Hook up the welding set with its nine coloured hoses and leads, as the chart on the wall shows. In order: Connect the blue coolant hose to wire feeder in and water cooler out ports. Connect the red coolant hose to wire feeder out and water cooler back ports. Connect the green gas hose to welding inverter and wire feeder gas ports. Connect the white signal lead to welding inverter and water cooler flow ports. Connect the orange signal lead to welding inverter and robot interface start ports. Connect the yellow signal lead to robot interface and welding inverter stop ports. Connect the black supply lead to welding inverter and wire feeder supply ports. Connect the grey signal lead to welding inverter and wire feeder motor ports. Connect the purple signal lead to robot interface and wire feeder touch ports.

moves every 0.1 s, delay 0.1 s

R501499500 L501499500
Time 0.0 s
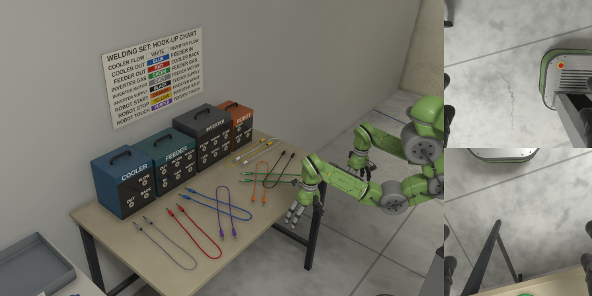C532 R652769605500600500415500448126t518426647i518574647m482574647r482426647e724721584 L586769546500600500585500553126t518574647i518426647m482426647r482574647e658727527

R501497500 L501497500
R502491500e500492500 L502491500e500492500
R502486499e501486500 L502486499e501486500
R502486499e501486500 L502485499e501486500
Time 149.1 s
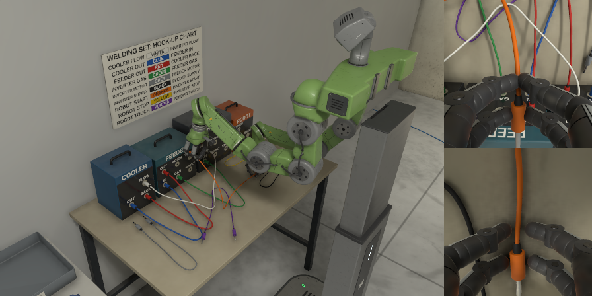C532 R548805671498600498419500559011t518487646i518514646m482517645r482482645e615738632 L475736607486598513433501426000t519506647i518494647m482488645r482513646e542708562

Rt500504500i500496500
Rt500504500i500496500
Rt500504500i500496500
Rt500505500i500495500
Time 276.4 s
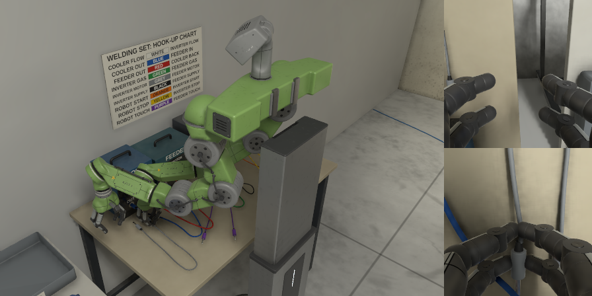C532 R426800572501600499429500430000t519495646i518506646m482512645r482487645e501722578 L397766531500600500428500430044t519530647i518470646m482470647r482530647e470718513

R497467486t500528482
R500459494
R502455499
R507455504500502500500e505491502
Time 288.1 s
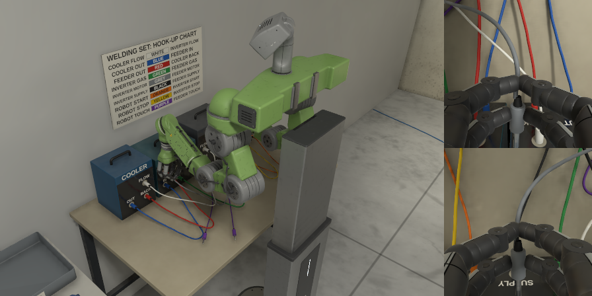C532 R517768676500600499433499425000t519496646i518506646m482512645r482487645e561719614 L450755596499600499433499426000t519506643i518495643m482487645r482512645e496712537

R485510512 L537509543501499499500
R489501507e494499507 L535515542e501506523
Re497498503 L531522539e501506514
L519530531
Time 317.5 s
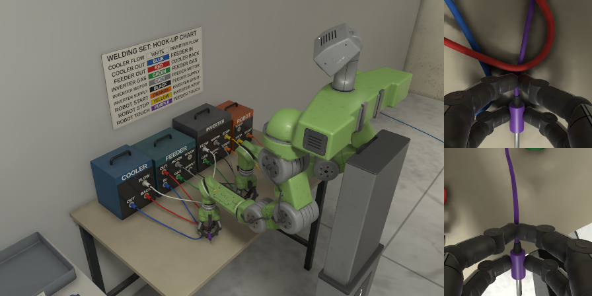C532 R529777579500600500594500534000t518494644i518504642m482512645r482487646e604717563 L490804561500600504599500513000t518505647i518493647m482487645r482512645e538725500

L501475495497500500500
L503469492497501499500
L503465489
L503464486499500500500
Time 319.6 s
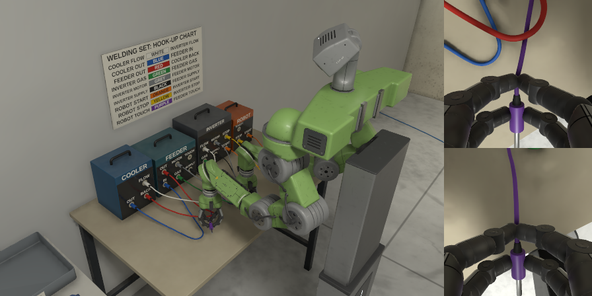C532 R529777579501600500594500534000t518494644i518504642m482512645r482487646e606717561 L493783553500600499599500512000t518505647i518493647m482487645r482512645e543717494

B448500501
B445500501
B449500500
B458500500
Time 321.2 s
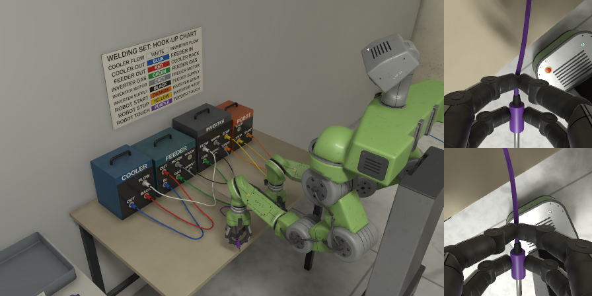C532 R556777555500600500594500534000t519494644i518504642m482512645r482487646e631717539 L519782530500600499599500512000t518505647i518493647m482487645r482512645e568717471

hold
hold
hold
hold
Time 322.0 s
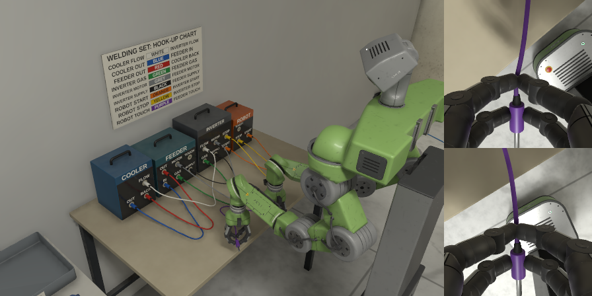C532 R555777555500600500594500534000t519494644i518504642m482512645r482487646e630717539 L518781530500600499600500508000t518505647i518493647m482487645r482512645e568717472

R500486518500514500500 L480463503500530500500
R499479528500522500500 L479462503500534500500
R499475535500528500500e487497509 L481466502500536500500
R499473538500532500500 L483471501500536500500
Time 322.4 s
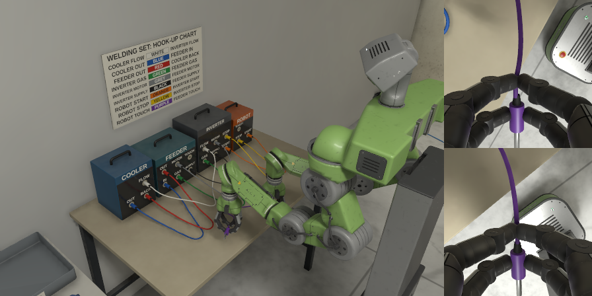C532 R555772563500600500599500515000t519494644i518504642m482512645r482487646e628716540 L509766532500600500594500466000t519505647i518493647m482487645r482512645e563713476

R500474537500534500500 L485476500500536500500
R502476534501535500500 L488481498500536500500
R505480530501536499500 L491485497500536500500
R506483526500536500500 L492487497500536500500
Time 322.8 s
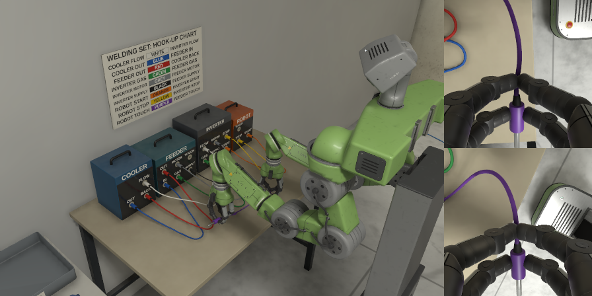C532 R555761579500600500594500466000t518494644i518504642m482512645r482487646e623713545 L502756532500600500563500422000t519505647i518493647m482487645r482512645e558710480

R507485523500536500500 L492488496499536500500
R508487521500536500500 L491488496499536500500
R509489520501536499500 L491488497500536500500
R509489520501536499500 L492488497500536500500
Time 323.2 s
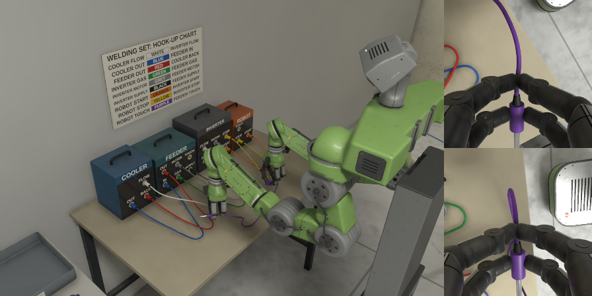C532 R558755589499600499562500422000t518494644i518504642m482512645r482487646e621712550 L498751531500600500514500401000t519505647i518493647m482487645r482512645e554709482

R509489520500535500500 L491487496500536500500
R509489520500535500500 L491488496500536500500e492492503
R509489519500536500500i500472481 L492489497500535500500
R508488519500536500500e496494510 L494490498500528500500
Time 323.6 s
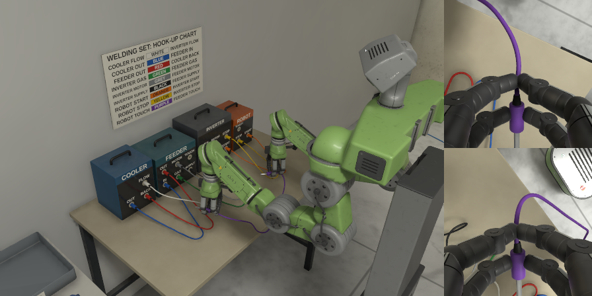C532 R561750598500600500513500401000t518495644i518504642m482512645r482487646e619711553 L494746529500600500461500408000t519505647i518493647m482487645r482512645e551708483

R509489519500535500500e497490510 L496493497500520500500
R509489520501535499500e497489510 L498495498500511501500
R509490519501534499500e496494511
R507491515500528500500e497495509
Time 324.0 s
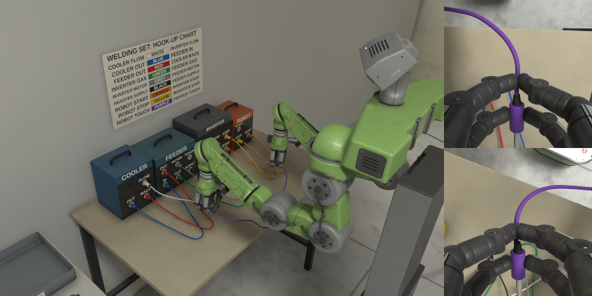C532 R565746607500600500460500408000t518495644i518504642m482512645r482487646e618708557 L492743529500600500434500425000t519505647i518493647m482487645r482512645e549706484

R505493511500521500500e499494506
R503495505501511500500e499495503 L501499499500500500500
R502498501 L501500499
hold
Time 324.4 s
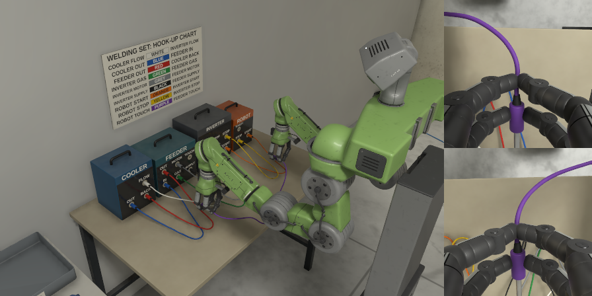C532 R567743612500600500433500426000t518495644i518504642m482512645r482487646e618706560 L492743529500600500433500425000t519505647i518493647m482487645r482512645e549706484

hold
hold
hold
hold
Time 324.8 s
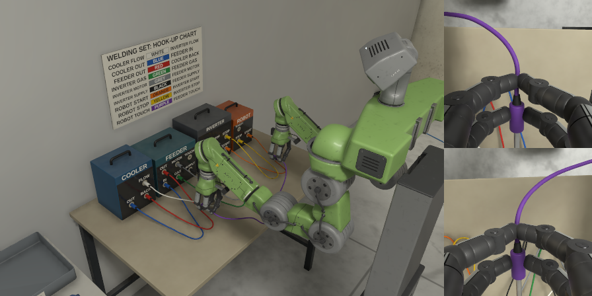C532 R567743612500600500433501426000t518495644i518504642m482512645r482487646e618706560 L492743529500600500433500425000t519505647i518493647m482487645r482512645e549706484

hold
hold
hold
hold
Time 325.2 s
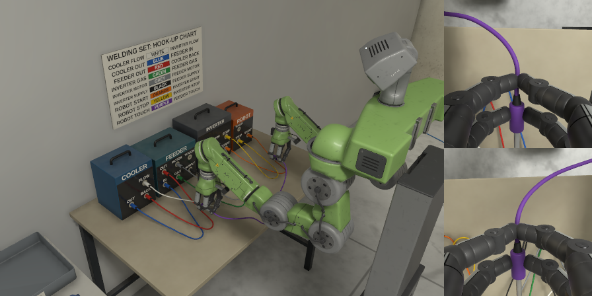C532 R567743612500600500433501425000t518495644i518504642m482512645r482487646e618706560 L492743529500600500433500425000t519505647i518493647m482487645r482512645e549706484

hold
Ri500472482 B502499500
B504499500
B505498500
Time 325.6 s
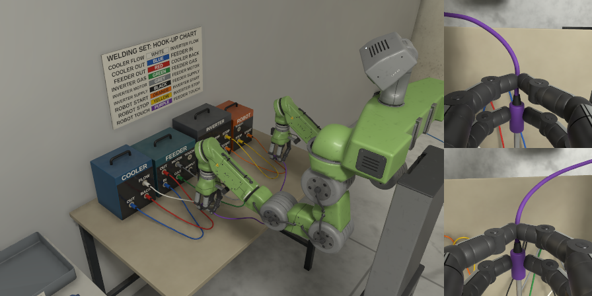C532 R567743612500600501433501425000t519495644i518504642m482512645r482487646e618706560 L492743529500600500433500425000t519505647i518493647m482487645r482512645e549706484

B505498500
B506498500
B507498500
B508497500
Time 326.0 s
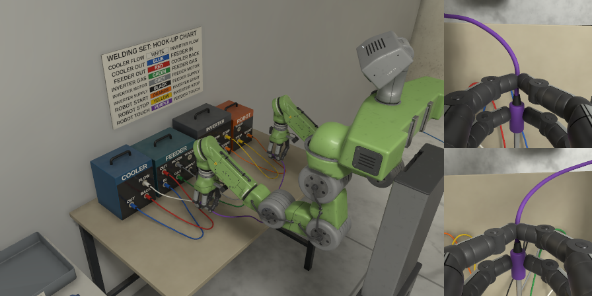C532 R565743615500600500433501425000t519495644i518504642m482512645r482487646e617706562 L490743532500600500433500425000t519505647i518493647m482487645r482512645e548706486

B509497500
B510497499
B510497499
B510496500
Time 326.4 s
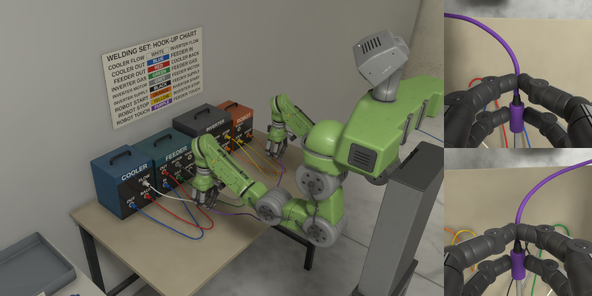C532 R563743618500600500433501426000t519495644i518504642m482512645r482487646e615706566 L488743535500600500433500426000t519505647i518493647m482487645r482512645e546706490

B510496500
B510497500
B509497500
B509497500
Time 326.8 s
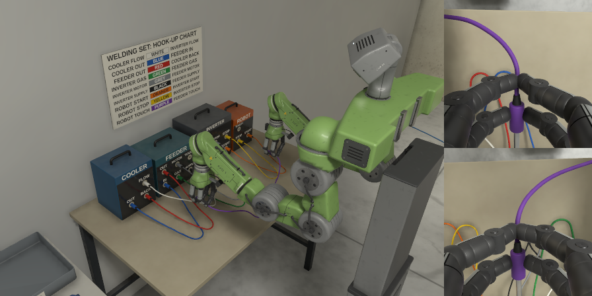C532 R561743623500600500433500425000t519495644i518504642m482512645r482487646e613706570 L486743540500600500433500425000t519505647i518493647m482487645r482512645e543706494

B509497500
B509497500
B508497499
B507497499
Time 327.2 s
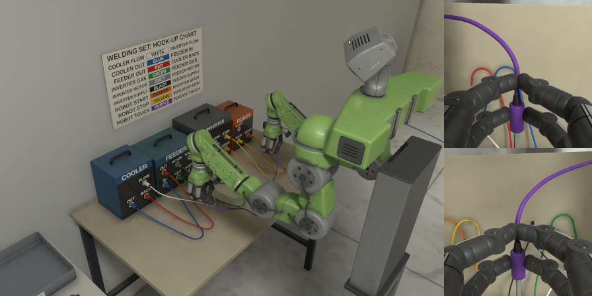C532 R559743626500600500433501426000t519495644i518504642m482512645r482487646e610706573 L484743543500600500433500425000t519505647i518493647m482487645r482512645e541706497

B506498500
B505498500
B504499500
B503499500
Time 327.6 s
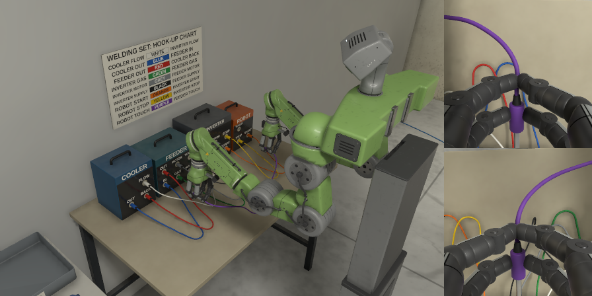C532 R558743629500600500433501426000t519495644i518504642m482512645r482487646e609706576 L483743546500600500433500426000t519505647i518493647m482487645r482512645e540706500

hold
hold
B501500500
B502499500
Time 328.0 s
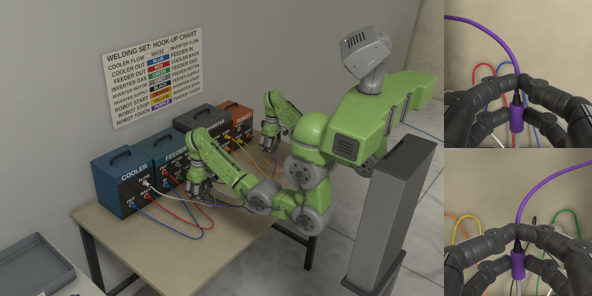C532 R558743629500600500433501426000t519495644i518504642m482512645r482487646e609706577 L483743546500600500433500426000t519505647i518493647m482487645r482512645e540706501

B503499500
B504499500
B505498500
B506498500
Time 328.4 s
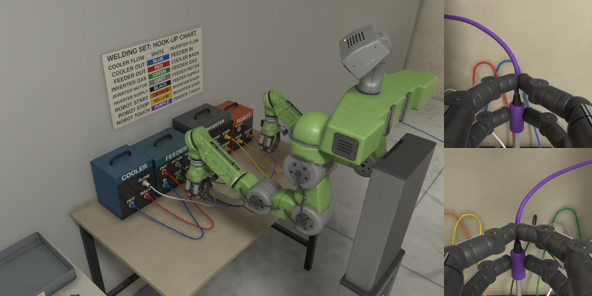C532 R557743630500600500433501426000t519495644i518504642m482512645r482487646e608706578 L482743547500600500433500426000t519505647i518493647m482487645r482512645e539706502

B507498500
B508497500
B509497500
B509497500
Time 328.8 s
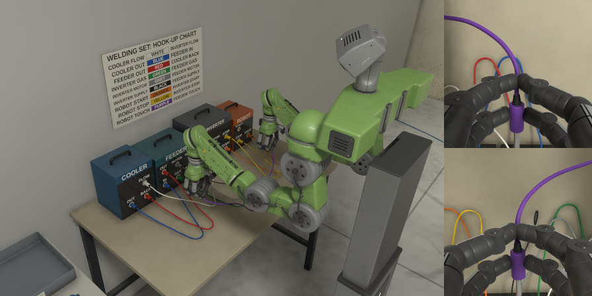C532 R555743633500600500433501426000t519495644i518504642m482512645r482487646e607706581 L480743550500600500433500426000t519505647i518493647m482487645r482512645e538706504

B510497499
B510496499
B510496500
B510497500
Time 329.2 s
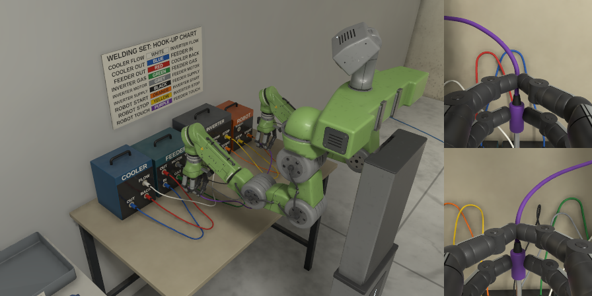C532 R553743637500600500433501426000t519495644i518504642m482512645r482487646e605706584 L478743554500600500433500426000t519505647i518493647m482487645r482512645e535706508

B510497500
B510497500
B509497500
B509497499
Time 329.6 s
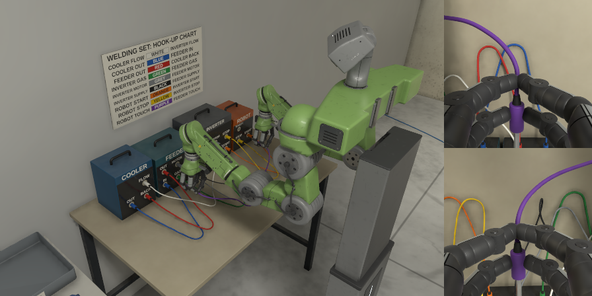C532 R551743641500600500433501426000t519495644i518504642m482512645r482487646e602706588 L476743558500600500433500426000t519505647i518493647m482487645r482512645e533706512

B508497500
B507497500
Lr500464477 B506497500
B506498500
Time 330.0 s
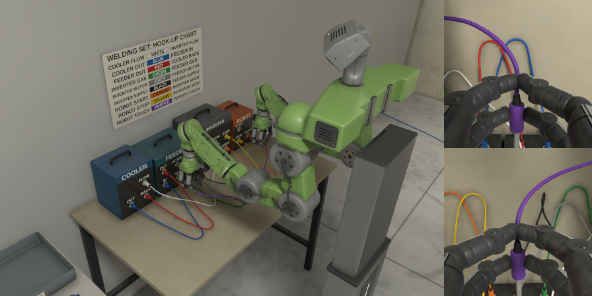C532 R550743644500600500433501426000t519495644i518504642m482512645r482487646e601706592 L474743562500600500433500426000t519505647i518493647m482487645r482512645e531706516

B505499500
B504499500
hold
B501499500
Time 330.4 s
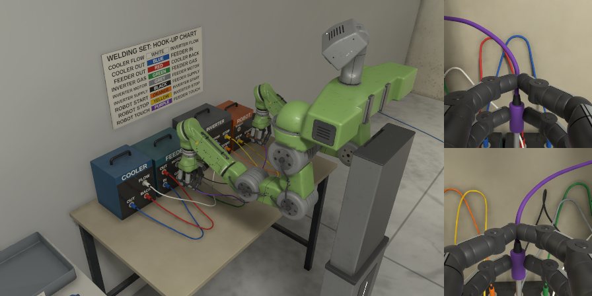C532 R549743646500600500433501426000t519495644i518504642m482512645r482487646e600706594 L473743563500600500433500426000t519505647i518493647m482487645r482512645e530706518

hold
B502500500
B503499500
B504498500
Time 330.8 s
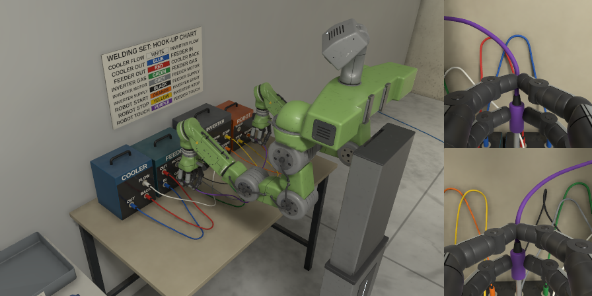C532 R549743646500600501433500426000t519495644i518504642m482512645r482487646e599706594 L473743564500600500433500426000t519505647i518493647m482487645r482512645e530706518

B506498500
B507498499
B508498499
B508497500
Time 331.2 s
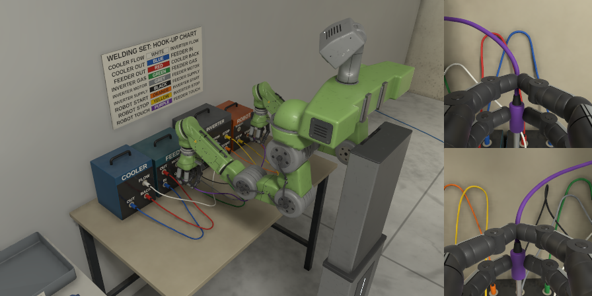C532 R547743649500600500433501426000t519495644i518504642m482512645r482487646e598706596 L472743567500600500433500426000t519505647i518493647m482487645r482512645e529706521

B509497500
B510497500
B510497500
B510496500
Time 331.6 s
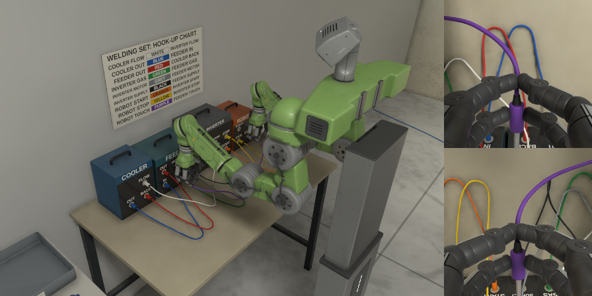C532 R545743653500600500433501426000t519495644i518504642m482512645r482487646e596706600 L470743570500600500433500426000t519505647i518493647m482487645r482512645e527706524

B509496500
B509497500
B508497499
B508498499
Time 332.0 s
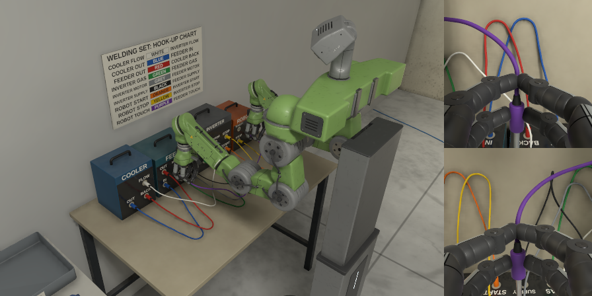C532 R543743657500600500433500426000t519495644i518504642m482512645r482487646e594706604 L468743574500600500433500426000t519505647i518493647m482487645r482512645e525706528

B506498500
B505498500
B504498500
hold
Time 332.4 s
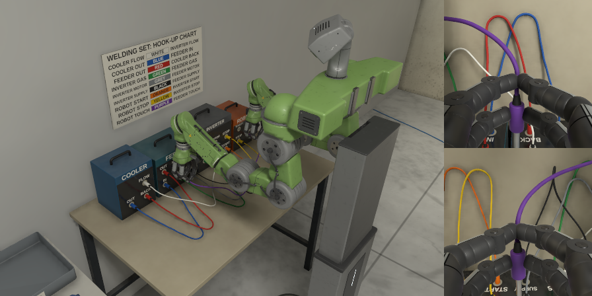C532 R542743659500600500433501426000t519495644i518504642m482512645r482487646e593706606 L466743576500600500433500426000t519505647i518493647m482487645r482512645e523706530

hold
B501500500
B502500500
B503499500
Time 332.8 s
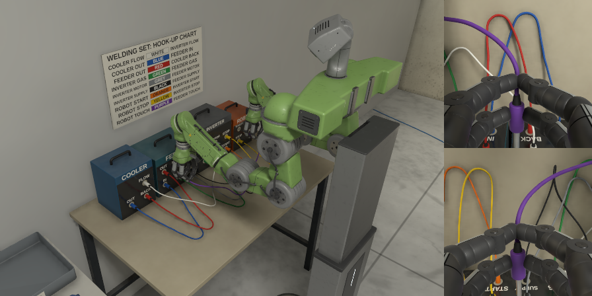C532 R542743659500600500433501426000t519495644i518504642m482512645r482487646e593706607 L466743577500600500433500426000t519505647i518493647m482487645r482512645e523706531

B505498500
B506498500
B507498500
B508497500
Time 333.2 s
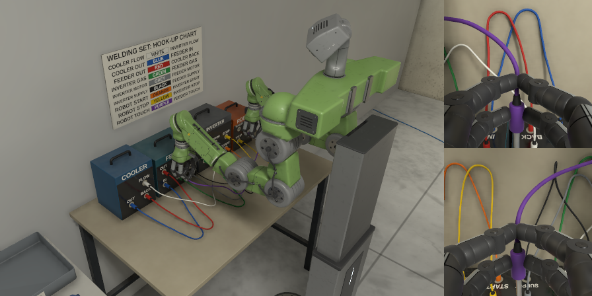C532 R541743662500600500433501426000t519495644i518504642m482512645r482487646e591706609 L465743579500600500433500426000t519505647i518493647m482487645r482512645e522706533

B509497500
B509497500
B509497499
L501499499 B510496499
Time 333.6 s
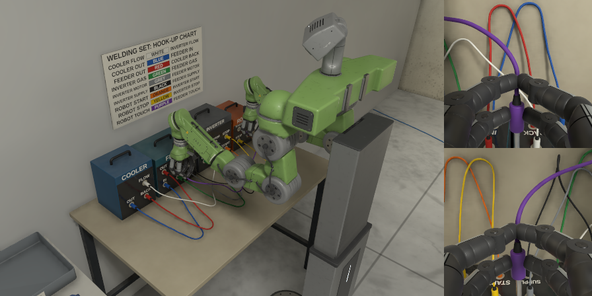C532 R539743665500600500433501426000t519495644i518504642m482512645r482487646e590706612 L463743582500600500433500426000t519505647i518493647m482487645r482512645e520706536

B510496500
B510497500
B509497500
B509497500
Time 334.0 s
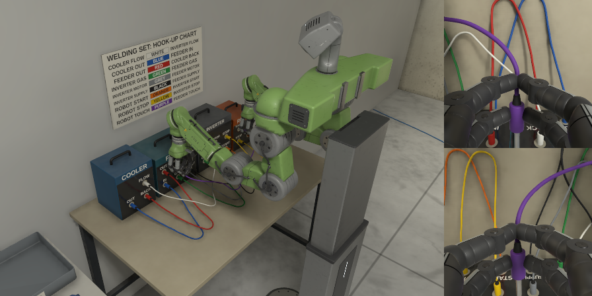C532 R537743669500600500433500426000t519495644i518504642m482512645r482487646e588706616 L461743587500600500433500426000t519505647i518493647m482487645r482512645e518706540

R501499498 B508497500
B507498500
B506498500
B506498500
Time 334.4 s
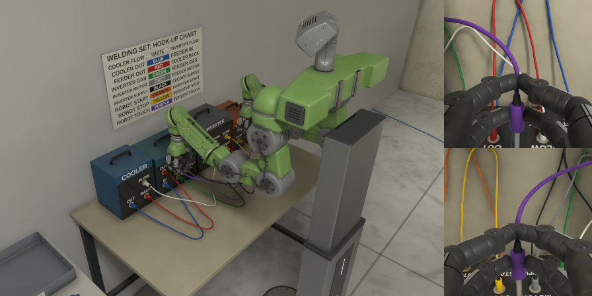C532 R535743672500600500433501426000t519495644i518504642m482512645r482487646e586706619 L459743590500600500433500426000t519505647i518493647m482487645r482512645e516706544

B504498500
B503499500
hold
hold
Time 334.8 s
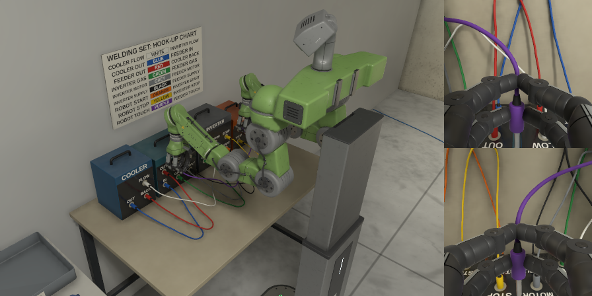C532 R534743674500600500433500426000t519495644i518504642m482512645r482487646e585706621 L458743591500600500433500426000t519505647i518493647m482487645r482512645e515706545

B502499500
B504499499
B506498499
B507497500
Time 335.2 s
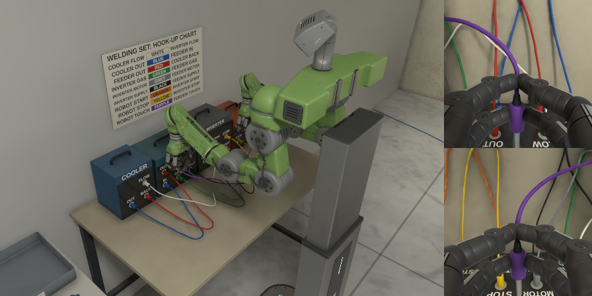C532 R534743674500600501433501426000t519495644i518504642m482512645r482487646e584706622 L458743592500600500433500426000t519505647i518493647m482487645r482512645e515706546

B509497500
B510497500
B509497500
B508497500
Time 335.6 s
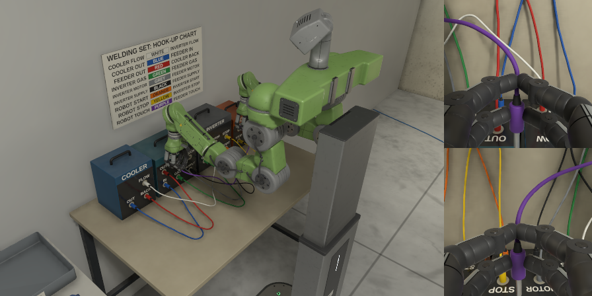C532 R532743679500600500433501426000t519495644i518504642m482512645r482487646e583706625 L456743596500600500433500426000t519505647i518493647m482487645r482512645e513706550

B508497500
B507498500
B504499500
hold
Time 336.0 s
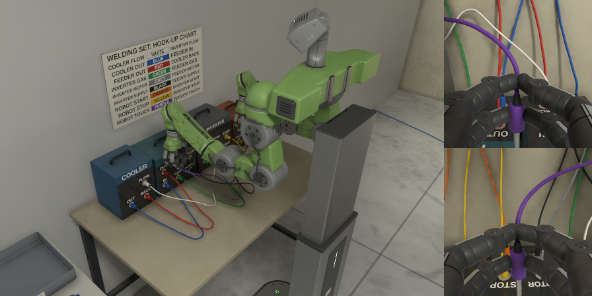C532 R530743681500600500433500426000t519495644i518504642m482512645r482487646e581706628 L454743599500600500433500426000t519505647i518493647m482487645r482512645e511706553

hold
hold
hold
hold
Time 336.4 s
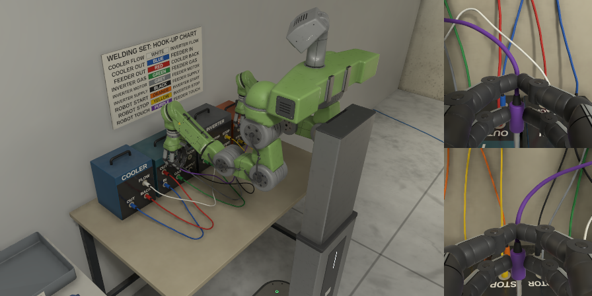C532 R530743681500600500433501426000t519495644i518504642m482512645r482487646e581706629 L454743599500600500433500426000t519505647i518493647m482487645r482512645e511706553

hold
hold
hold
hold
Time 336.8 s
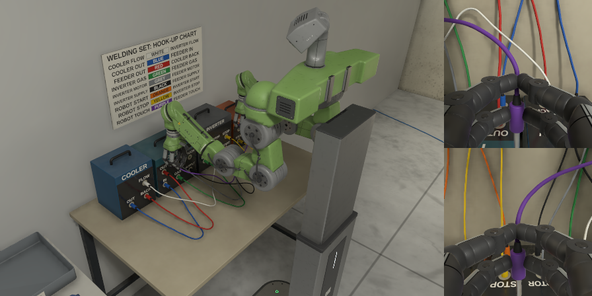C532 R530743681500600500433501426000t519495644i518504642m482512645r482487646e581706629 L454743599500600500433500426000t519505647i518493647m482487645r482512645e511706553

hold
hold
hold
hold
